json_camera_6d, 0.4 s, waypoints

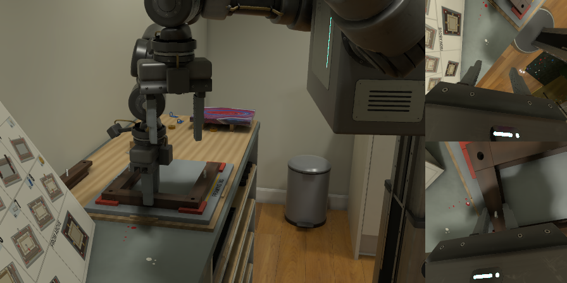R -130 115 1004, -1 95 32, 20 -31 93, 29. L -60 -12 773, -1 95 32, 97 -7 21, 62. Base. Camera 472, 1 -95 -32
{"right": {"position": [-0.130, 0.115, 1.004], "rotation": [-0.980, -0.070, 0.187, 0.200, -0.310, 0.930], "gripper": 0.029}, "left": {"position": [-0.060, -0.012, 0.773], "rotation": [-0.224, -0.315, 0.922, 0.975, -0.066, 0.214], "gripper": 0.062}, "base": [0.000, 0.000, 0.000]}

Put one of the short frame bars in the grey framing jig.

{"right": {"position": [-0.130, 0.115, 1.004], "rotation": [-0.980, -0.070, 0.188, 0.200, -0.310, 0.929], "gripper": 0.042}, "left": {"position": [-0.060, -0.012, 0.773], "rotation": [-0.224, -0.314, 0.923, 0.975, -0.066, 0.214], "gripper": 0.062}, "base": [0.000, 0.000, 0.000]}
